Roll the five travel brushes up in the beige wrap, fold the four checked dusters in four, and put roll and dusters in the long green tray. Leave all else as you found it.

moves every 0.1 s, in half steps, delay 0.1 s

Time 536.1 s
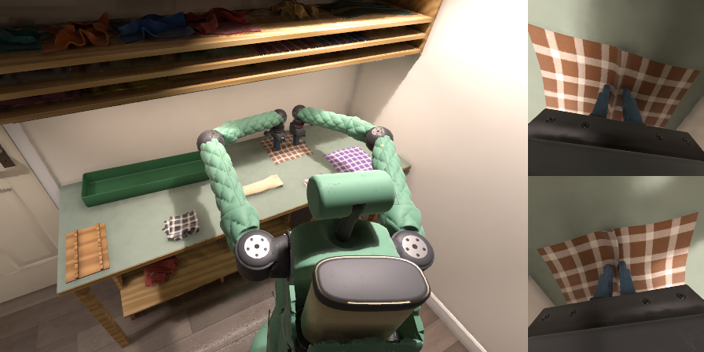C543 R561762605500600500543500410012e638681506 L531763591500600500457500590018e453684494

L501500498500500500497
hold
R503502497500500500496 L503500497500500500497
hold
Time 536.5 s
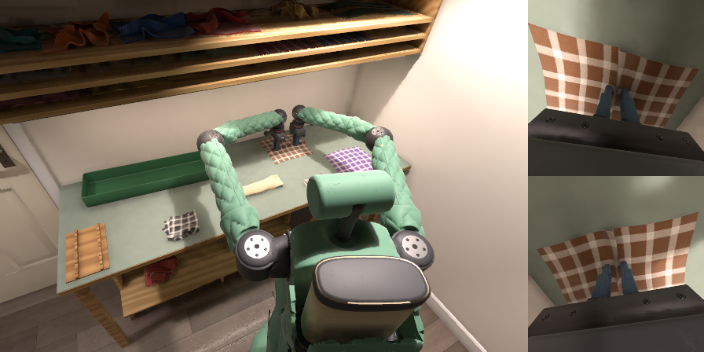C543 R561762605500600500543500410017e637681506 L531763591500600500457500590013e453684494

hold
hold
R501502498500500500496 L501500498500500500497
hold
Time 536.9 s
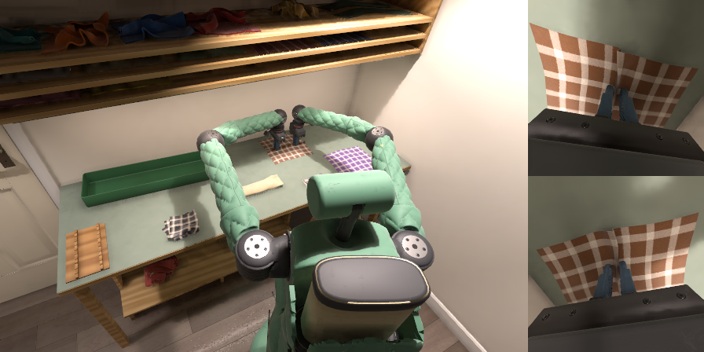C543 R561762605500600500543500410009e638681506 L531763591500600500457500590009e453684494

hold
R503502497502500501497 L501500498500500500497
hold
R503502497500500500504 L501500498500500500505
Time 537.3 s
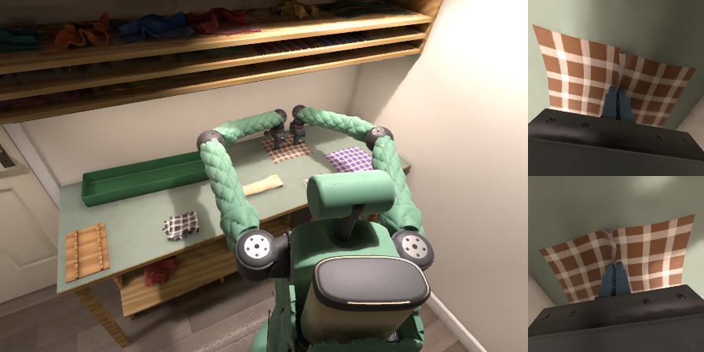C543 R561762605500600501543501410003e638681506 L531763591500600500457500590003e453684494

hold
R501502498500500500495 L501500498502500501495
hold
hold
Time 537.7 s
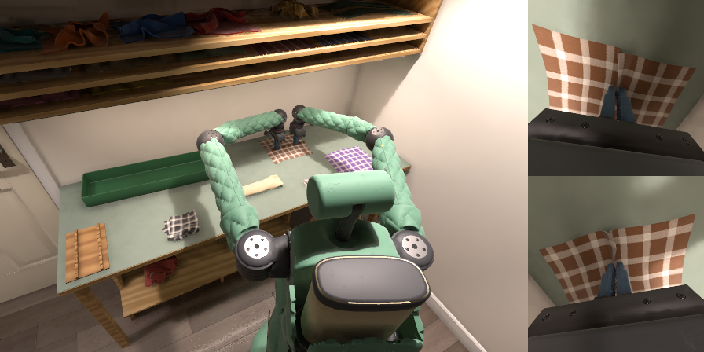C543 R561762605500600500543500410005e638681506 L531763591500600500457500590005e453684494

hold
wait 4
R503492497 L503488497
R504480495 L503478497
R505466497 L505466497
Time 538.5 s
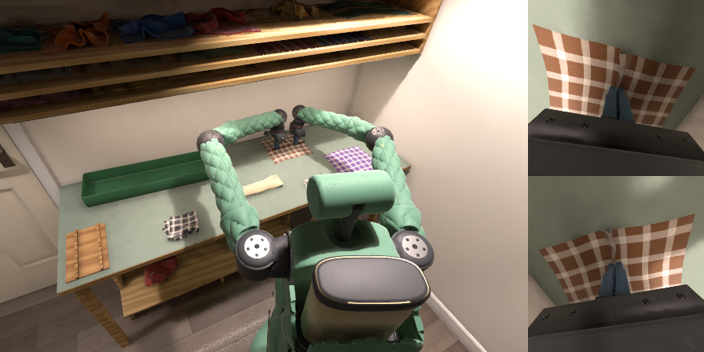C543 R561762605500600500543500410002e638681506 L532762591500600500457500590002e452684493

R507458495502500501500e486498501 L507460495e519494508
R511456493506500502500e501490498 L510454495505500504500e520484504
R515452495510500506500e517488496 L515452495510500506500e517482504
R522448493512500508500 L521450491513500506500e517480504
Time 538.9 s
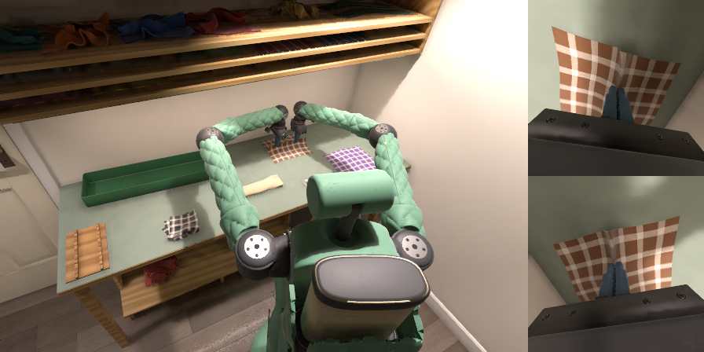C543 R562755605499600502543502410002e641675505 L533754591499600502457498590002e453679493

R525448490513500506500 L525448490513500506500
R528448489513496506500 L528448489513504506500
R530452489513490509500 L530452489515510507500
R536454489516484511500 L536452489519516508500
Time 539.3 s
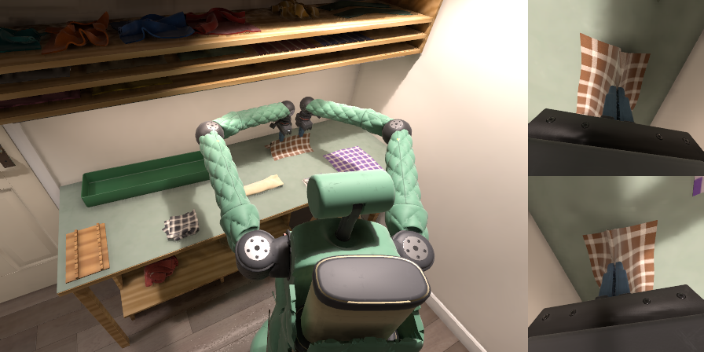C543 R567744603495599512543513411002e653667501 L538744589495599512459487590002e453671491

R539456486518480513500 L539456488522520508500e520474501
R534460487520478514500 L537462487520522507500
R530470489518476513500e560516483 L533470489520524507500
R523482491514474512500e542522491 L525482492519526503500
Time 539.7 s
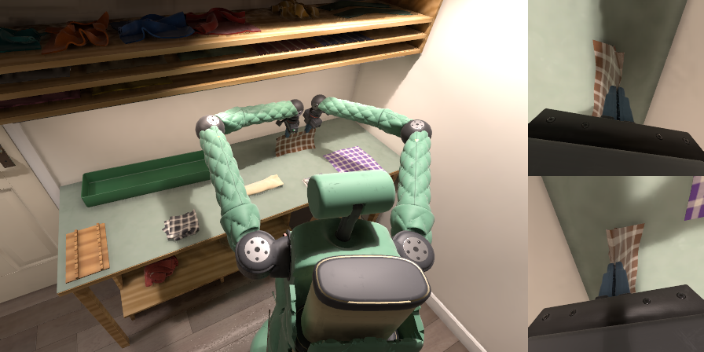C543 R575735601483596524554529421002e671664495 L546735587492596528473471592002e454663489

R516488493509472511500 L520488496516528500500
R511492493507470511500 L515490495513530498500
R512492492508470512500 L515492495513530498500
R512490492508470512500 L515492495514530499500
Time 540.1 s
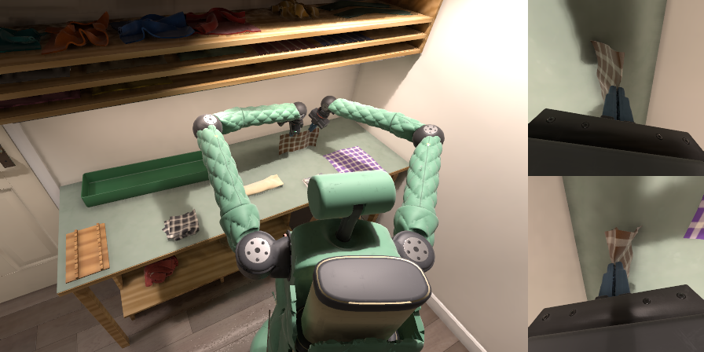C543 R579732599470592526566540436002e682668491 L551732586498592540493460591002e451662488

R509492492508470509500 L514490493513530500500e490512499
R507492492508472509500 L510492495511528499500
R507494492508470512500e509542505 L510492498513530498500
R504494495508470512500e506546505 L510496498514530499500
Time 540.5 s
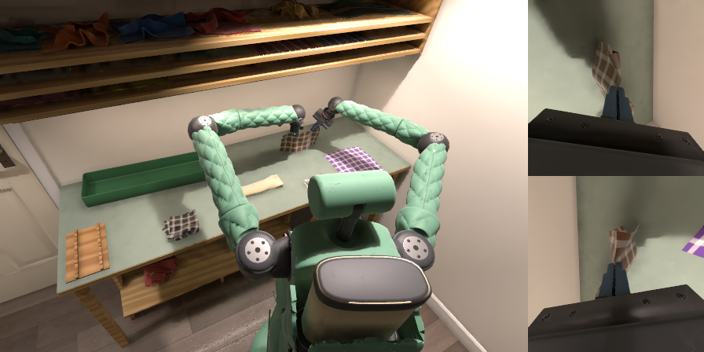C543 R581731598457587524575549455002e689676489 L554731585508587548513451586002e446663486

R500494494507472511500 L508494499514530499500
R500496494505470510500 L508496499510530498500
R497496495503468508500 L508496499508530497500
R494496495500468506500 L506498500507532495500
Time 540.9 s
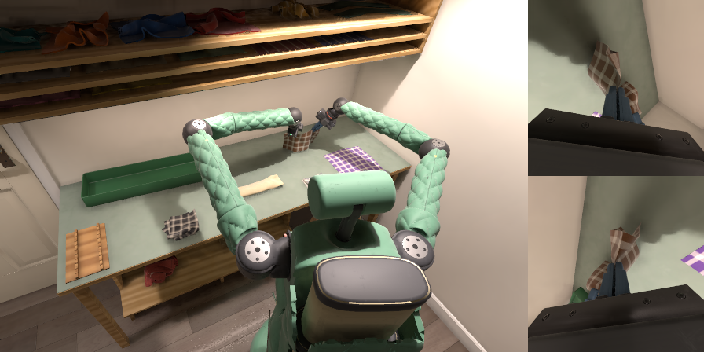C543 R582730597445582517578557476002e692684489 L557730585521582553531443576002e441667484

R492496493500468506500e465534523 L504496501504532495500e487534502
R491496495499470507500e461528524 L503496503504532495500
R491494495499468507500 L504496501505532497500
R491496495500468506500 L504498501504532495500
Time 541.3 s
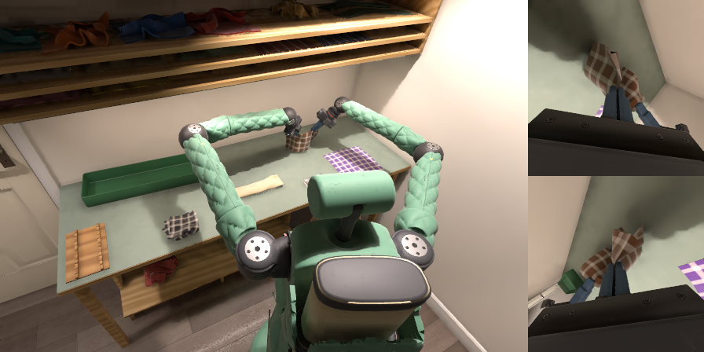C543 R581730597439579503579561495002e689689492 L558730586536580549546439565002e437672483

R491498495500468506500 L506498502504532495500
R490498494500468506500 L506498502505532494500e499548510
R490498494499468504500 L507498501505532494500
R488498492499470504500 L509496502505530497500
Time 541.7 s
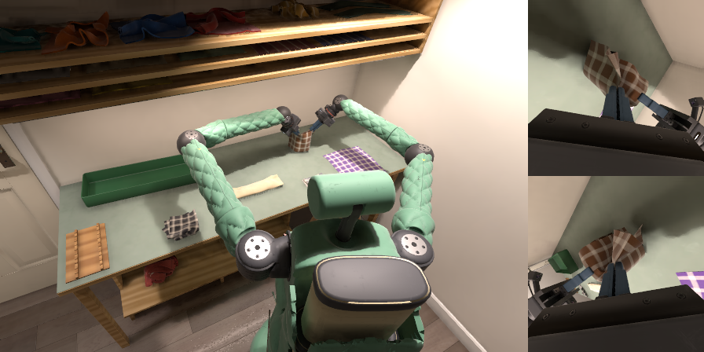C543 R579730596436576487575565514002e682694495 L559730587549577541558436550002e434679483

R488498490500472506500 L510500503504530498500
R482500487500476503500 L519500506503524497500
R478500486500482500500 L525500508501516498500e534532524
R482496490 L517498504500510500500e530520520
